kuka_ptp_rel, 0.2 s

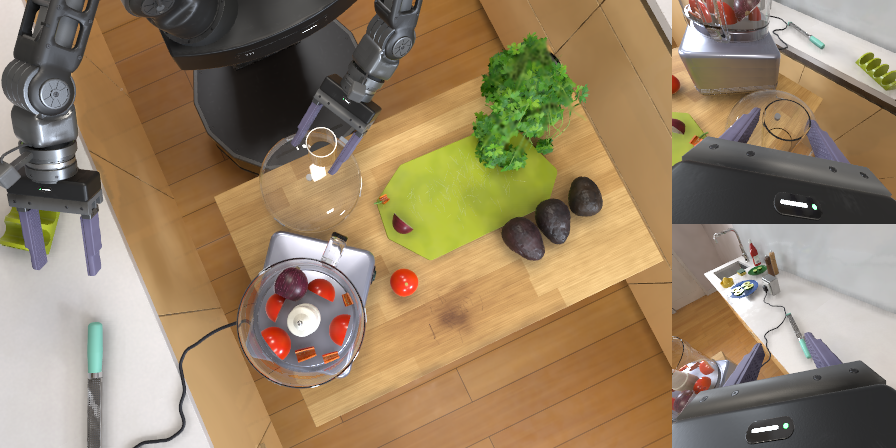R joints -94 39 -134 118 40 25 146, 499 -466 336, 70 -43 -57, -52 -85 0, 70. L joints -23 15 -12 138 99 27 33, 450 -46 103, 37 -73 -58, -89 -45 0, 80. Torso joints 581. Camera 706 -123 1179, -11 5 -99, 42 91 0

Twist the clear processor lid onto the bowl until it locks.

L: PTP_REL {A1 0.05, A2 0.03, A3 -0.04, A4 -0.06, A5 -0.23, A6 0.02, A7 0.19}
L: GRIP(40.0)
